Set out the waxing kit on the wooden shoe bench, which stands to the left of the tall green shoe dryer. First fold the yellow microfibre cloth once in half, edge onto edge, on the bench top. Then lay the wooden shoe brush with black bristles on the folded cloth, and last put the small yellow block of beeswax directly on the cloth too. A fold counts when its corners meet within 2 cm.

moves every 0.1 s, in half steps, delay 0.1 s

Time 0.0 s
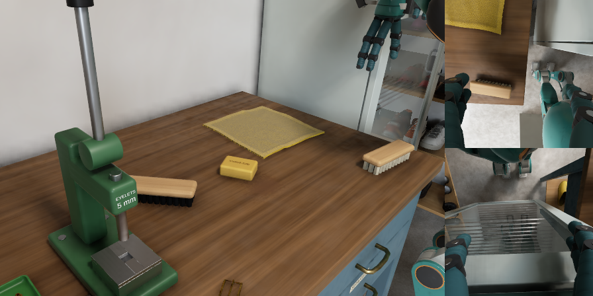C527 R648532520500600499430500429126t500425646i512574647m488574647e710469561 L597553468500600500570500571126t500575645i512426647m488426647e594517397

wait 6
Le494506501
hold
hold
hold
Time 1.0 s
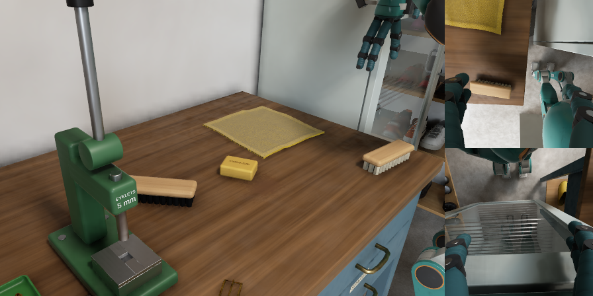C527 R648532520500600499430500429126t500425646i512574647m488574647e710470561 L597553468500600500570500571126t500575645i512426647m488426647e593518397

Le494504501
hold
hold
Le491506504
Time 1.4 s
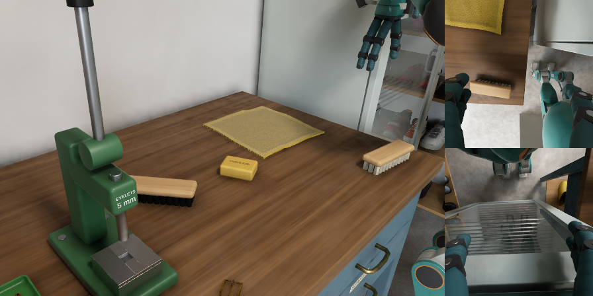C527 R648532520500600499430500429126t500425646i512574647m488574647e710470561 L597553468500600500570500571126t500575645i512426647m488426647e593519397

hold
hold
Le491510504
hold
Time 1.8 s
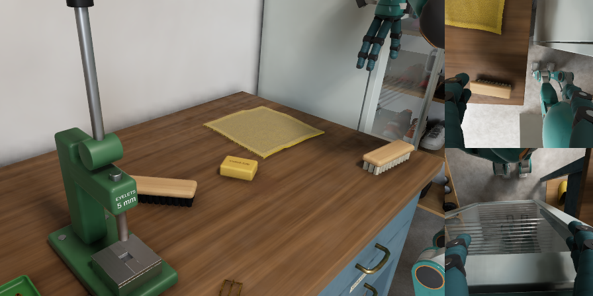C527 R648532520500600499430500429126t500425646i512574647m488574647e710469561 L597553468500600500570500571126t500575645i512426647m488426647e592520398

Le492510506
hold
Le488516508
Le485520510
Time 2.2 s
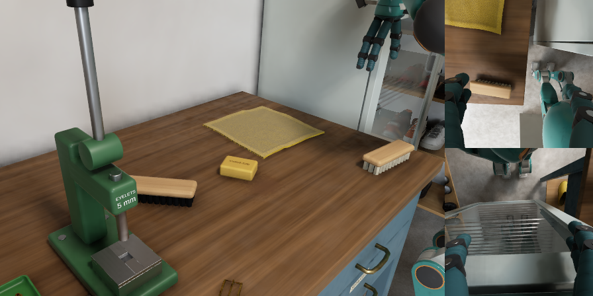C527 R648532520500600499430500429126t500425646i512574647m488574647e710469561 L597553468500600500570500571126t500575645i512426647m488426647e590522399

Le483524511
L491504500500496500500t500492500i500508500m500508500e486524511
L472508502500488500500t500488500i500512500m500512500e490520507
L453512505498478501500t500489500i500511500m500511500e495512503
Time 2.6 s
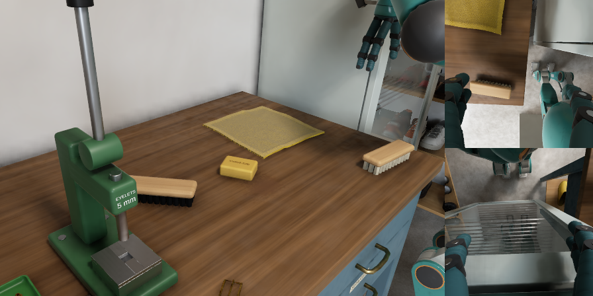C527 R648532520500600499430500429126t500425646i512574647m488574647e710470561 L596554468500600500568500573123t500571646i512431647m488431647e587527401

L438516506498472501500t500491500i500511500m500511500e498506501
L432520506499468503500t500493500i500511500m500511500e501502497
L428520508501466502500t500494500i500511500m500511500
L427520511501466502500t500494500i500511500m500511500
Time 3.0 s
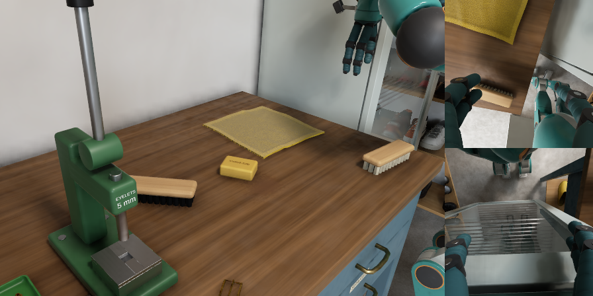C527 R648532520500600499430500429126t500425646i512574647m488574647e710469561 L583557469500600499551501586097t500559646i512445647m488445647e587527401

L427518509499466503500t500494500i500511500m500511500e503478505
L426518507500466504500t500493500i500511500m500511500e487510515
L427520509500466504500t500492500i500511500m500511500e476534523
L426520507499466503500t500491500i500512500m500512500
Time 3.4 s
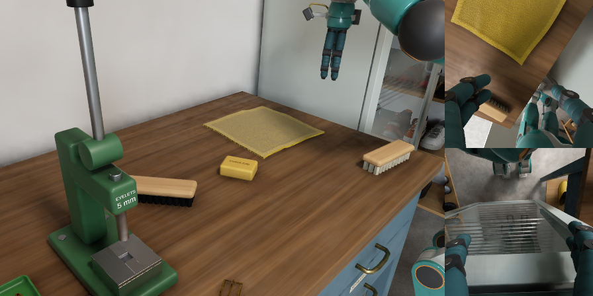C527 R648532520500600499430500429126t500425646i512574647m488574647e710469561 L567562470499600498528502596077t500552646i512458647m488458647e585529404

L427518509501466502500t500491500i500512500m500512500
L428522508501466502500t500491500i500512500m500512500
L428520508500466504500t500491500i500511500m500511500
L426520507500466504500t500489500i500506500m500506500
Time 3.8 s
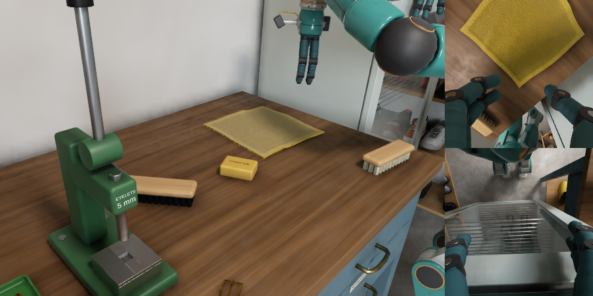C527 R648532520500600499430500429126t500425646i512574647m488574647e710469561 L551566472498600498503502600053t500541646i512471647m488471647e580535411

L427520509500466504500t500488500i500505500m500505500
L428520508500466504500t500487500
L428520508502466504500t500493498i500507498m500507498
L426520507501466502500t500497500i500501500m500501500
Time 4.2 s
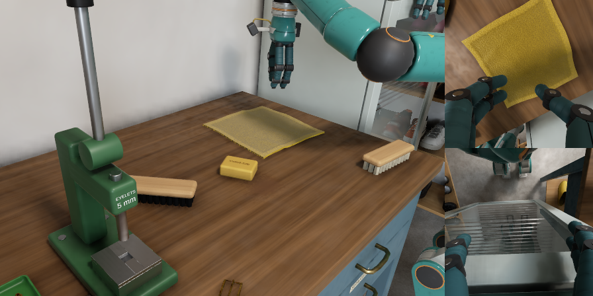C527 R648532520500600500430500429126t500425646i512574647m488574647e710469561 L535571473496600497477502597033t500527646i512477647m488477647e576540419

L426520507501466502500t500498500
L428520508500468504500
L431520509500468504500
L435518509502470504500i500499500m500499500
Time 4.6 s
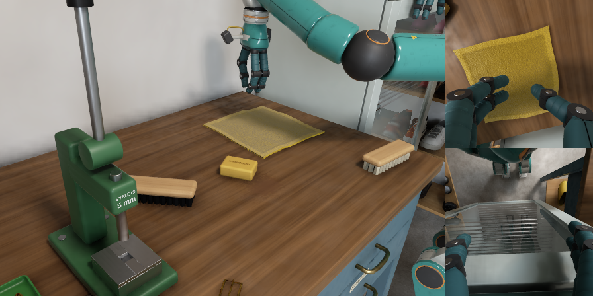C527 R648532520500600500430500429126t500425646i512574647m488574647e710469561 L519575475496600496454502589029t500524646i512478647m488478647e573542431

L442516508502474504500
L452512506500478504500
L464510504499484503500
L475506503501490502500
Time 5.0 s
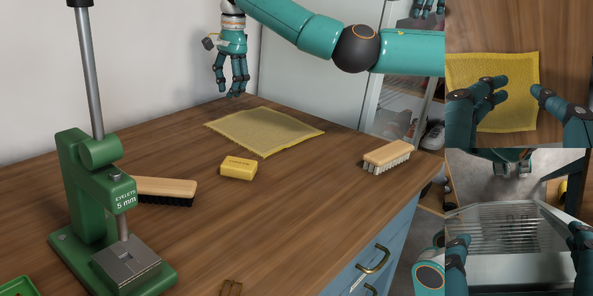C527 R648532520500600500430500429126t500425646i512574647m488574647e710469561 L508578476495600496438500579029t500524646i512478647m488478647e572541442

L487504502501494502500
hold
hold
L500498500
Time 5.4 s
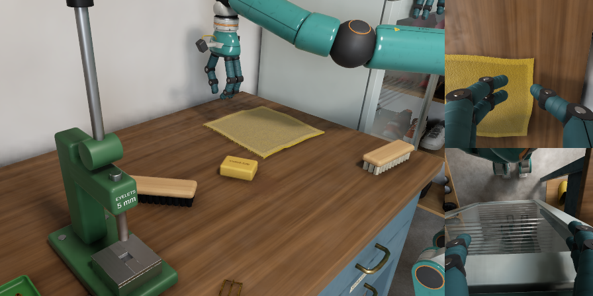C527 R648532520500600500430500429126t500425646i512574647m488574647e710469561 L505579476494600496435500576029t500524646i512478647m488478647e572540444

L495512498
L485542496502500499500
L479568494503500496500
L482574495504500498500
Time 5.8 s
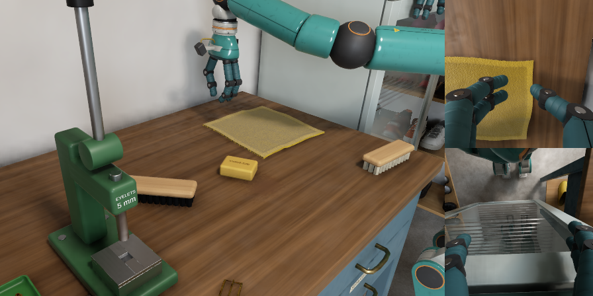C527 R648532520500600499430500429126t500425646i512574647m488574647e710469561 L503585475495600496435499576029t500524646i512478647m488478647e572543446

L488566497504500498500
L493556499
L496540502
L500522500
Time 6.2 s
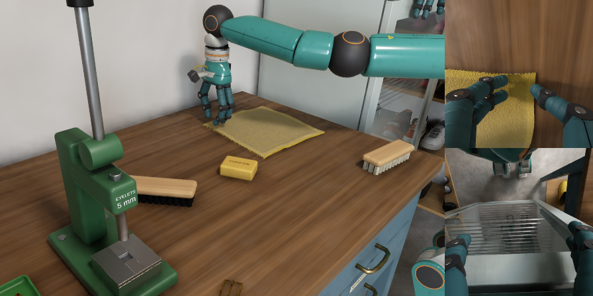C527 R648532520500600499430500429126t500425646i512574647m488574647e710469561 L501598475496600498435499576029t500524646i512478647m488478647e572547447

L500510500499498498500
L500506500
L500506500500500500500
L500504500
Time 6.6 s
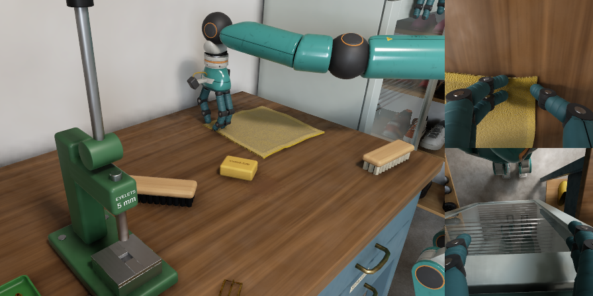C527 R648532520500600499430500429126t500425646i512574647m488574647e710469561 L501600475497600498435500576029t500524646i512478647m488478646e572548448

Li500499500
Lm500499500
Lt500499499
hold
Lm500499501
L500504500t500496500i500504500m500503500
hold
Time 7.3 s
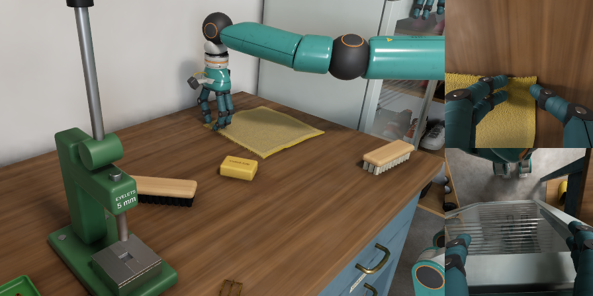C527 R648532520500600499430500429126t500425646i512574647m488574647e710469561 L501600475497600498435499576027t500522645i512478646m488478646e572548448

Lm500504500
L498506501t500496500i500504500m500504500
Li500504500
Lm500504501
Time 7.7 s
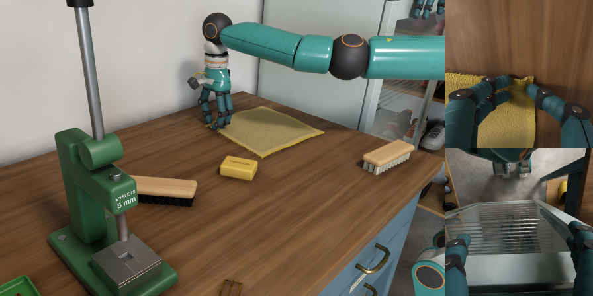C527 R648532520500600499430500429126t500425646i512574647m488574647e710469561 L501600474497600498435500576018t500518645i512483646m488482646e572548448

L500504500t500491497i500507498m500506498
Lt500480491i500515494m500515494
Lt500472484i500522490m500522490
L498502501t500476486i500519491m500520491
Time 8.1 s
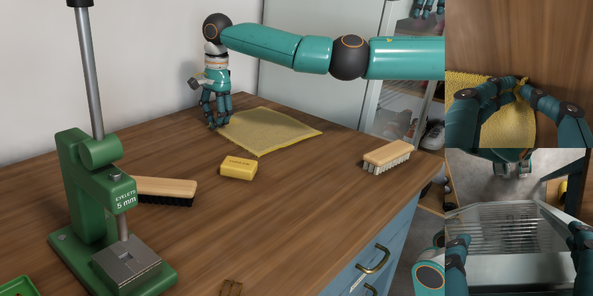C527 R648532520500600499430500429126t500425646i512574647m488574647e710469561 L501600474497600498435500576000t500506641i512491643m488489644e572548447

L498502501i500517492
L500504500
L500504500i500518492m500518492
L500504500
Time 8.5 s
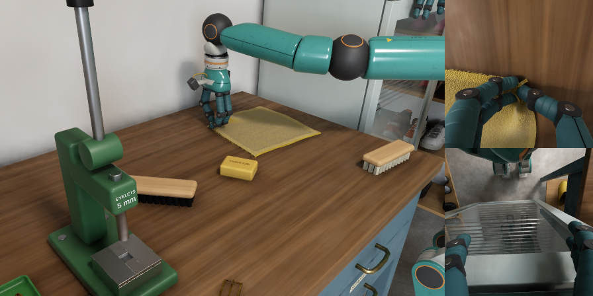C527 R648532520500600499430500429126t500425646i512574647m488574647e710469561 L501600474497600498435499576000t500506641i512492644m488491644e572548448

hold
L500506500t500480488
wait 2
L501484497
L504464494
L510448480510502506500t500479488
L519440466519504511500i500518491m500518491
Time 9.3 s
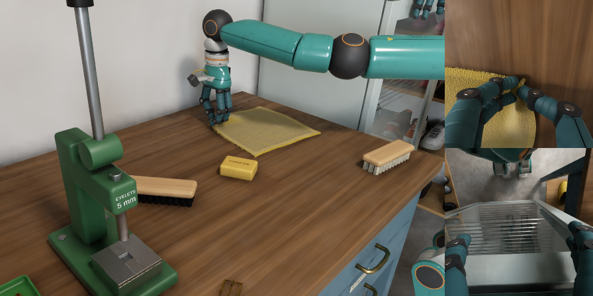C527 R648532520500600499430500429126t500425646i512574647m488574647e710469561 L502596474496600499435499576000t500506641i512492644m488491644e572547441

L529438446523504515500e524482353
L539444434527504518500t500479487i500519491m500519491e544450334
Re500500500 L546462431528504517500e566414339
L549482436528506516500e580376372
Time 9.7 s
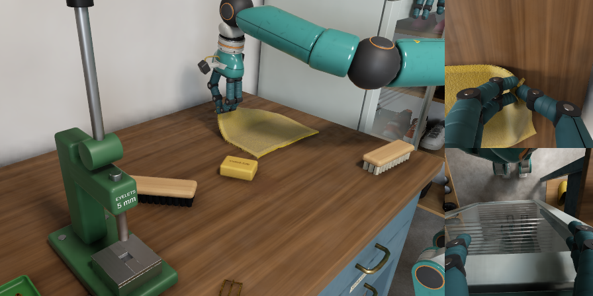C527 R648532520500600499430500429126t500425646i512574647m488574647e710469561 L508584463484597516439478576000t500506642i512492644m488491644e581537409

L547498442525506515500e588350420
L544518443525506515500e584356462
L537536440525502515500e569394482
L526546448519500511500t500478486e541446489
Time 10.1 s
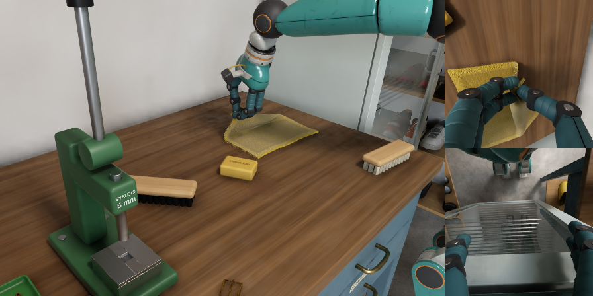C527 R648532520500600499430500429126t500425646i512574647m488574647e710469561 L518585451475591534446458573000t500506642i512492644m488491644e598509397

L517552461511500508500
L510548480
L505540493
L502522499502500499500
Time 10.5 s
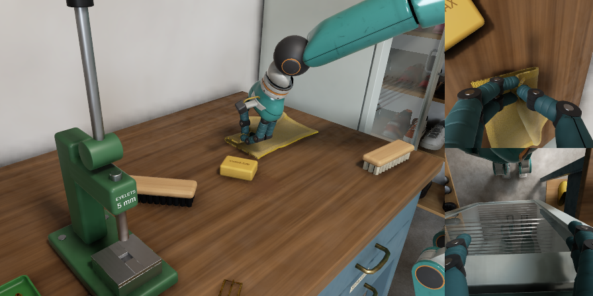C527 R648532520500600499430500429126t500425646i512574647m488574647e710469561 L522595444470587540449450570000t500506642i512492644m488492644e599508396

hold
L500500500
hold
Lt500478487
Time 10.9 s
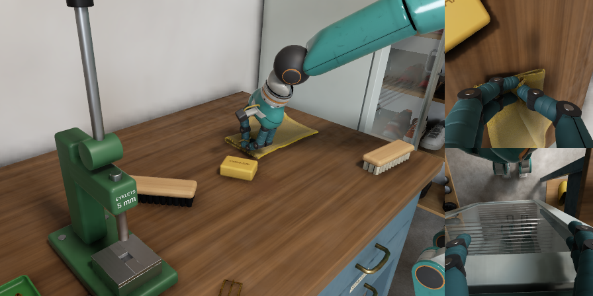C527 R648532520500600499430500429126t500425646i512574647m488574647e710469561 L522597444471587541449450570000t500506642i512492644m488491644e599509396

Lt500485492i500512495m500512495
Lt500500499i500501500m500501500
Lt500511503i500492502m500492502
Lt500513503i500490502m500491502
Lt500513504i500490503m500491502
Lt500506502i500495501m500496501
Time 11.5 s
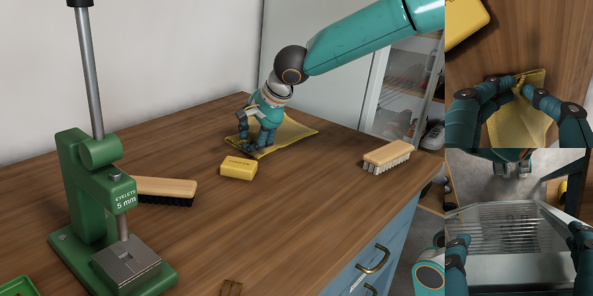C527 R648532520500600499430500429126t500425646i512574647m488574647e710469561 L522597444471587541449450570017t500518645i512484646m488484646e599509396

Lt500501500i500499500
L502496499t500503500i500496500m500496500
L508478494t500504500i500495500m500495500
L514458497497502499500
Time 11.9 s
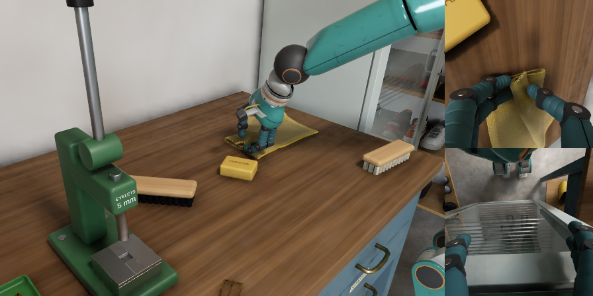C527 R648532520500600499430500429126t500425646i512574647m488574647e710469561 L522595443471587541449450570025t500522646i512480647m488480647e600507396

L520446528484516499500
L519452562472530498500t500499500i500501500m500501500
L513470582467536496500i500501500m500501500e460540515
L507488588468536493500e434600505
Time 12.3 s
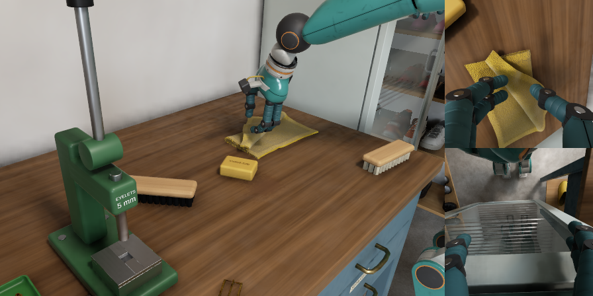C527 R648532520500600499430500429126t500425646i512574647m488574647e710469561 L526586454479593530462464585027t500523646i512478647m488478647e598507398

L500494587471536494500
L495494582471536494500
L499498580471534492500
L503496583473534491500
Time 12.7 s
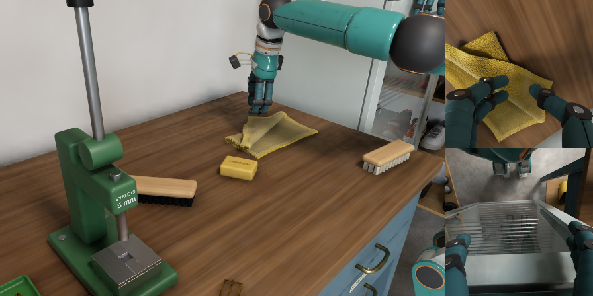C527 R648532520500600500430500429126t500425646i512574647m488574647e710469561 L526585472491599514484484598027t500522646i512479647m488479647e581537408

L504496581477534489500
L504498567481530489500
L503500552485522492500
L502500528491512495500
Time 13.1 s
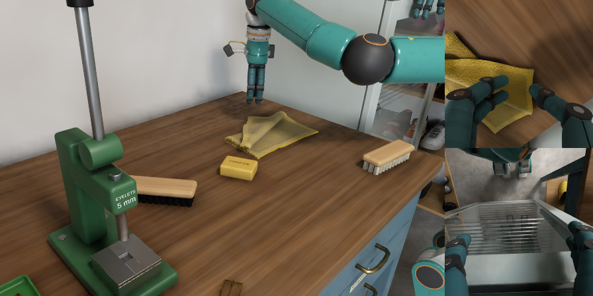C527 R648532520500600500430500429126t500425646i512574647m488574647e710469561 L527585487500600501505499600027t500522646i512479647m488479647e573544430

L503500510
hold
hold
hold
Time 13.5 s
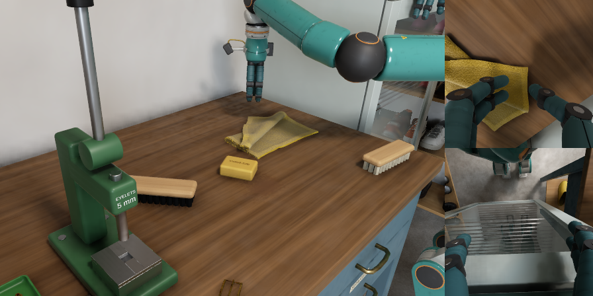C527 R648532520500600499430500429126t500425646i512574647m488574647e710469561 L527585488501600500506500600027t500522646i512479647m488479647e573544432

hold
L499510498
L500534496501500502500
L502552495
L502556495501498502500
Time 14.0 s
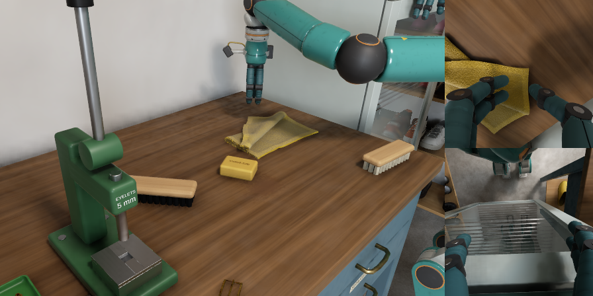C527 R648532520500600499430500429126t500425646i512574647m488574647e710469561 L527589487500600500506500600027t500522646i512479647m488479647e573546430

L501550497
L500540500500498500500
L501530502
L500518500
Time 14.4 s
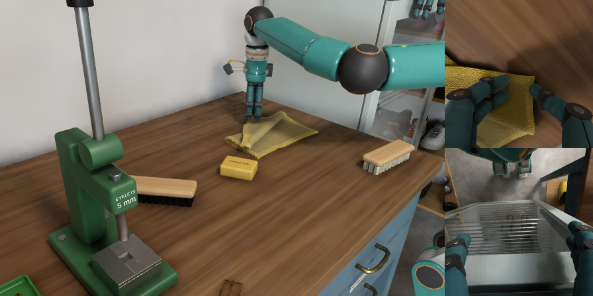C527 R648532520500600499430500429126t500425646i512574647m488574647e710469561 L528599487500600500505500600027t500522646i512479647m488479647e573550429

L500510500
L500510500
L500508500t500494500i500505500m500505500
hold
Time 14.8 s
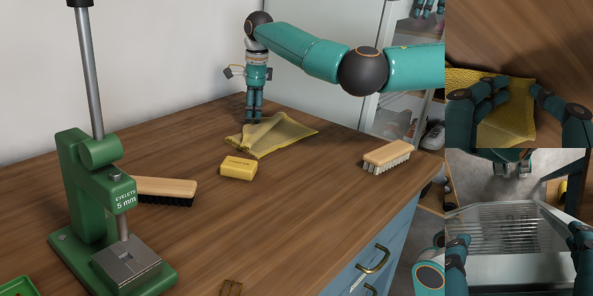C527 R648532520500600499430500429126t500425646i512574647m488574647e710469561 L528600487499600500505500600025t500521646i512479646m488479646e574550429

hold
Lt500495498i500502499m500502499
Lt500484493i500511496m500511496
L500506500t500476488i500518493m500518493
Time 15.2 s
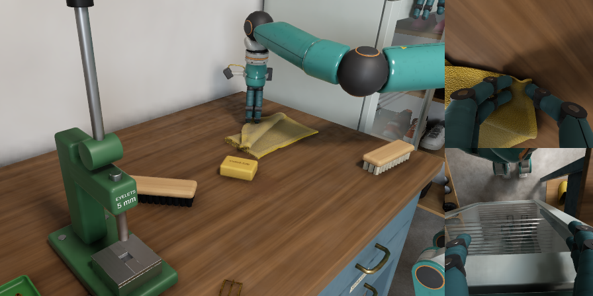C527 R648532520500600499430500429126t500425646i512574647m488574647e710469561 L528600487499600500505500600014t500515645i512484646m488484646e574550429

Lt500475485i500521491m500521491
Lt500480488i500518492m500518492
L501504502t500480488i500518492
hold
L500506500t500480488m500518492
hold
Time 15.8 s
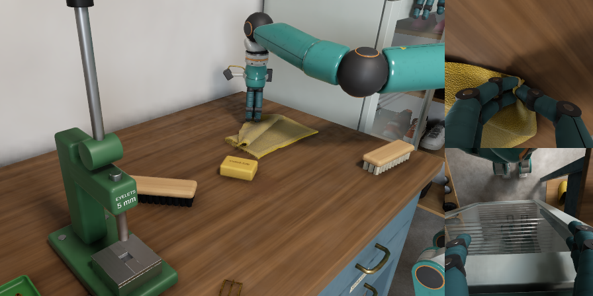C527 R648532520500600499430500429126t500425646i512574647m488574647e710469561 L528601487499600500505500600000t500505641i512491644m488491644e574550429

Lt500479487
hold
Li500518492
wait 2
L502484499499490498500
L506464495501480497500
L511440490502464499500m500518491
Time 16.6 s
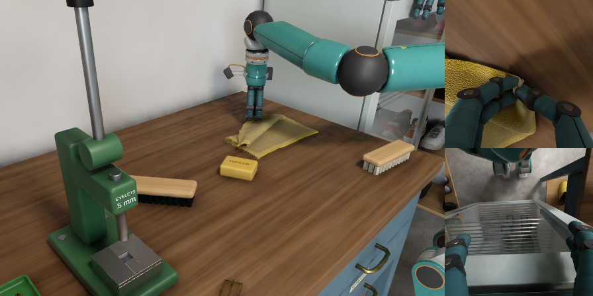C527 R648532520500600499430500429126t500425646i512574647m488574647e710469561 L528597486500600500498500600000t500505641i512492644m488491644e574549428

L520428486501450502500i500518491
L527432482500440504500
L532446478498434505500
L532460475499432507500
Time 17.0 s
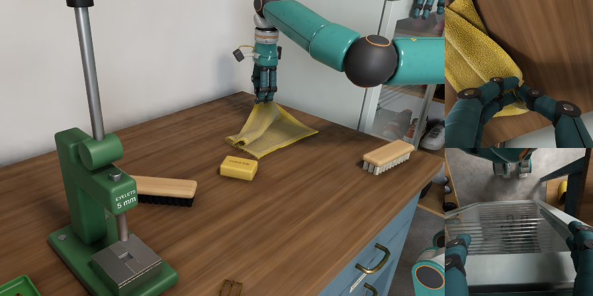C527 R648532520500600499430500429126t500425646i512574647m488574647e710469561 L533583483497600500457499590000t500505641i512492644m488491644e575542422

L534468474502432508500m500519491
L538474473503432510500t500478487
L541480474505432511500
L542486473506432513500
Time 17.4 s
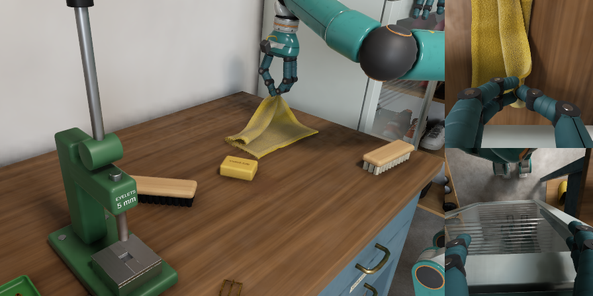C527 R648532520500600499430500429126t500425646i512574647m488574647e710469561 L541578477489599499420492559000t500504642i512492644m488491644e579536412

L543490470507434514500i500518491
L544498467510434515500
L547504468511434517500
L549514467513436518500t500478486m500520490
